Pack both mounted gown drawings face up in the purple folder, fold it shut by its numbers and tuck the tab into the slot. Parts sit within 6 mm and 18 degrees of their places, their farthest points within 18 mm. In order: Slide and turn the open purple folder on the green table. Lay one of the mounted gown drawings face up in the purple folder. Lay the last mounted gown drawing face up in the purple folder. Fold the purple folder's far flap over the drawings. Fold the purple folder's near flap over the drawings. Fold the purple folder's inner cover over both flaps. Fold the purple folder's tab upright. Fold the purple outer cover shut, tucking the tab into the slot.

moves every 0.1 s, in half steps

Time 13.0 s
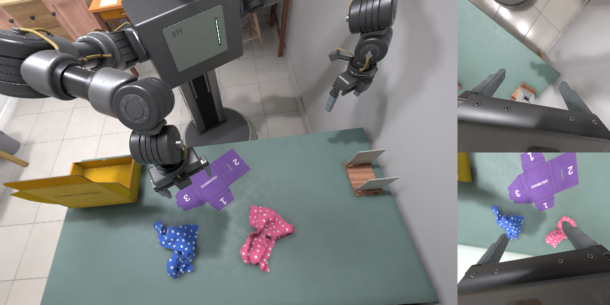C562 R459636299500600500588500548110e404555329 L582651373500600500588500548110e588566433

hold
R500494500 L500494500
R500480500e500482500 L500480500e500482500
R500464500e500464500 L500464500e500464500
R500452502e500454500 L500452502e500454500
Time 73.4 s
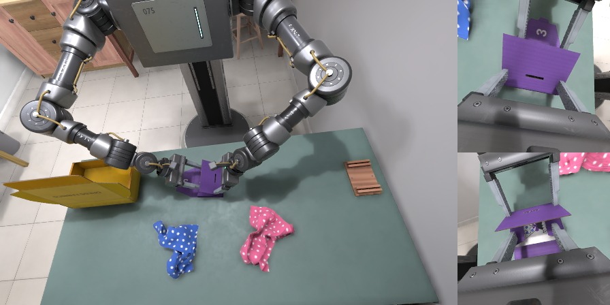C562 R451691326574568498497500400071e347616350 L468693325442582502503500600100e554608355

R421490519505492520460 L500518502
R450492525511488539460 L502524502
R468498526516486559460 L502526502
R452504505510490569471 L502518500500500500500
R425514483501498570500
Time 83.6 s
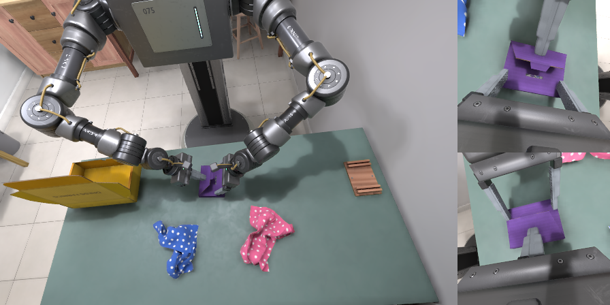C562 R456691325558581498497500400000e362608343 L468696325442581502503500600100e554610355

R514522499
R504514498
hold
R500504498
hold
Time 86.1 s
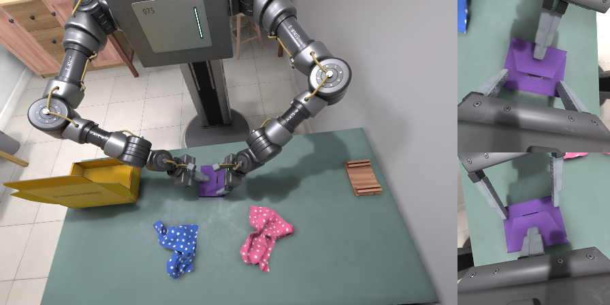C562 R458695325557582498497500400000e365610343 L470696325442582502503500600100e555610356

R502504500
R502506498 L496508500
R502508498
R502510498
hold
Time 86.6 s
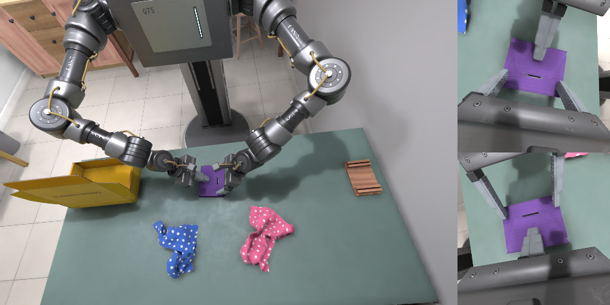C562 R458696325558582498497500400000e365611343 L470696325442582501503500600100e555609356

R502510498
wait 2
R500498498 L496496500
R498482498500500500540e496478496 L500480500500500500503
R488458499 L512456499
R474436502500500500540 L526438500500500500505
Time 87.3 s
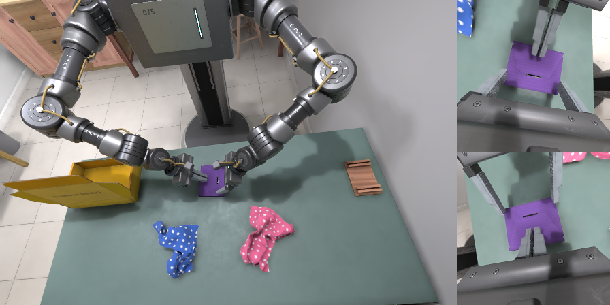C562 R456690324558582498497500400012e363607343 L471690324443582501503500600108e557607356

R464428504500500500540 L534428502
R462428502500500500540 L538430500e533446512
R468444500500500500540 L530444498
R478460499500500500540 L522462499
R490480501500498500540 L510482501
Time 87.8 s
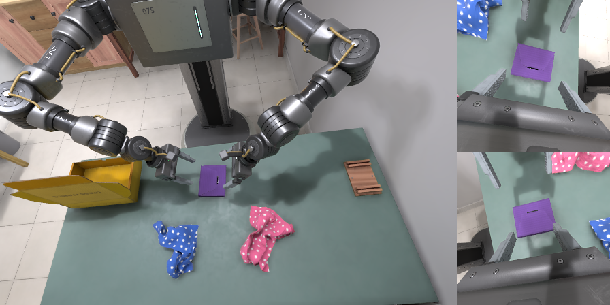C562 R448675325558582498497500400084e353595344 L479675324443582501502500600108e565595360

R498494500500498500533
hold
hold
L500500500
hold
R500500502
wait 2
L500498502
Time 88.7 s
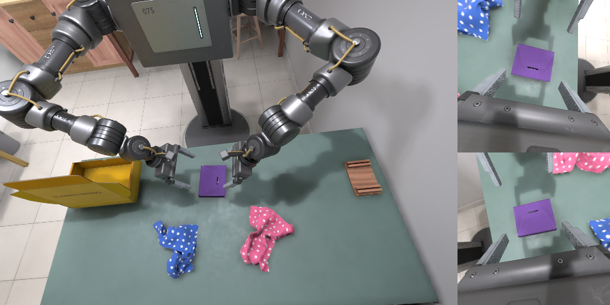C562 R448674325558582498497500400110e353594344 L479675324443582502503500600108e565594360

hold
L500500500
hold
hold
hold
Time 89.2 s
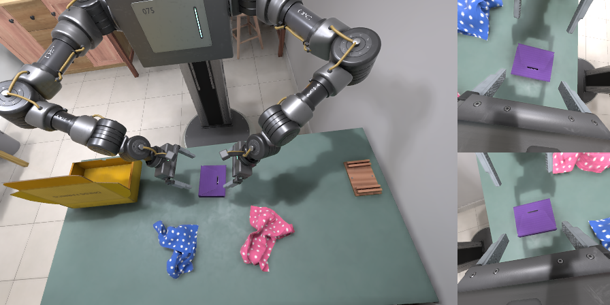C562 R448674325558582498497500400110e353594344 L479675324443582502503500600108e565594360

hold
hold
hold
hold
hold
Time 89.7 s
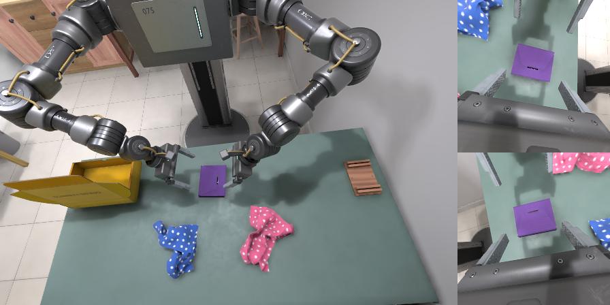C562 R448674325558582498497500400110e353594344 L479675324443582502503500600108e565594360

done
